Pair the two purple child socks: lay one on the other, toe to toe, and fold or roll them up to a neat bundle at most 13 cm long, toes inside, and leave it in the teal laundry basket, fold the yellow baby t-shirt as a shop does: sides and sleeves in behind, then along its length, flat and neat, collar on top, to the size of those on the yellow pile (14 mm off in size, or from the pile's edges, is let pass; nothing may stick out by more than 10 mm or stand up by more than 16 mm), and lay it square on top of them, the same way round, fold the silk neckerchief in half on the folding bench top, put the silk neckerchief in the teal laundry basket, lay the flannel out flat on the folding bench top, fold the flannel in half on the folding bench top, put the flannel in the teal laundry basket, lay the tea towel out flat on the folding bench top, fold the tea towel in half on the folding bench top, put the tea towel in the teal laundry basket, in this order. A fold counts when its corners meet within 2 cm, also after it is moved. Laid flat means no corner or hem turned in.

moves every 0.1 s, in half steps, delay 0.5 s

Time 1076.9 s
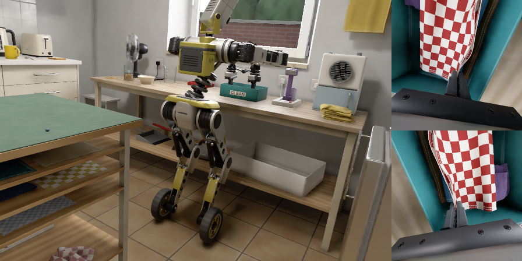C516 R607573763506599509553489584003e625510690 L570573787505599509447511416003e496519773

R500500500 L500500500
R500500500500500500508 L500500500500500500508
hold
hold
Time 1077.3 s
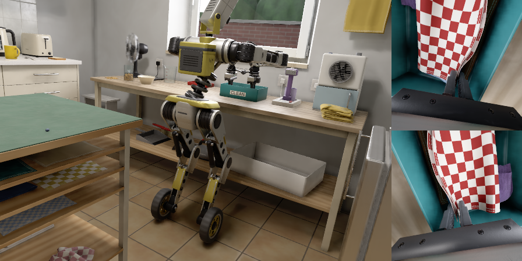C516 R607575763507599510553488584011e626511690 L570575786506599510447512416009e495520773

hold
hold
R500496500498500501500 L499498498
R499494498 L499494498498500501503
